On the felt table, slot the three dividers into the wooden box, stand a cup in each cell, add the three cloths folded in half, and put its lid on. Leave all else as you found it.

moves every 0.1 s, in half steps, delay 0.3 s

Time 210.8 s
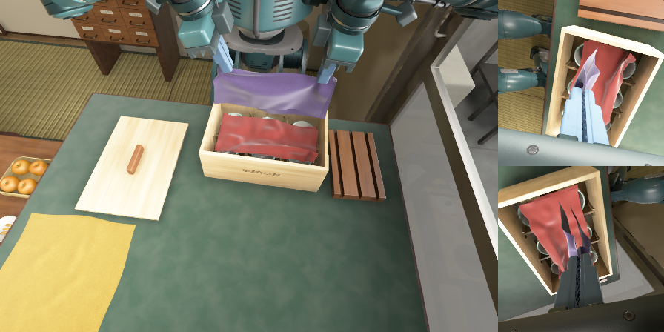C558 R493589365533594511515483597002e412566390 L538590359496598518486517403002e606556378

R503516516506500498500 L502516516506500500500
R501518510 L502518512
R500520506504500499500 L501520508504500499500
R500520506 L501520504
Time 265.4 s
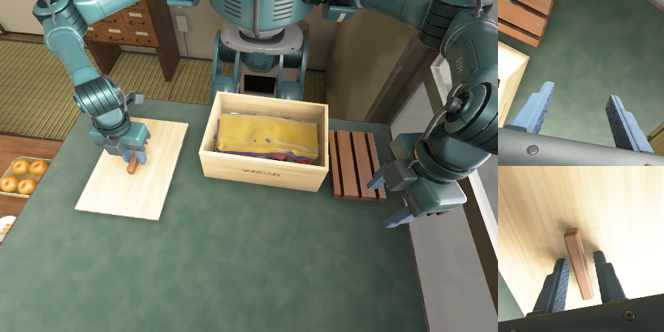C558 R433646344500600500599500488030e392591407 L559608299490600499515500401061e592565369

hold
hold
hold
hold
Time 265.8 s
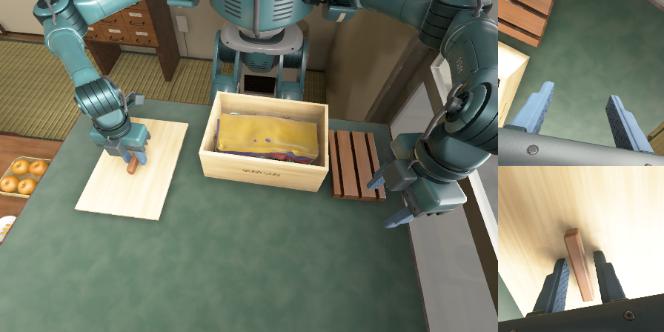C558 R433646344500600500599500487027e392591407 L559608299490600499515500401061e592565369

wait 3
R500494500
R500490500
R500484500
R502482499
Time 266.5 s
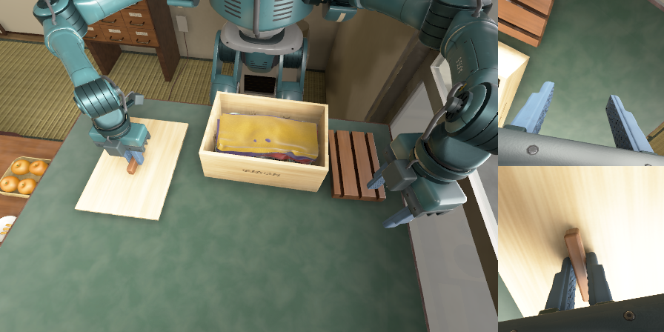C558 R433646344500600500599500488014e392591408 L559608299490600499515500401061e592565369

R502480499
R502476499
R500474500
R500474500e499484498
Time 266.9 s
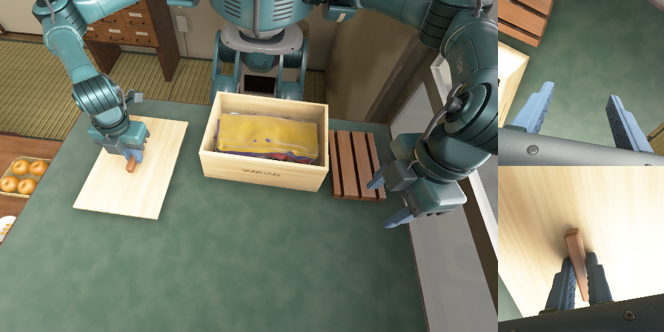C558 R433644344500600501599500487014e392590407 L559608299490600499515500401061e592565369

R500478500e499484498
R502480499
R500486500
hold
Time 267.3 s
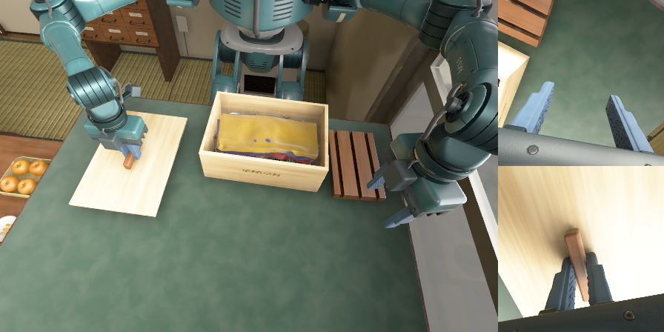C558 R433640344500600500599500488014e391588407 L559608299490600499515500401061e592565369

hold
hold
R503490501500498500500
R503480501
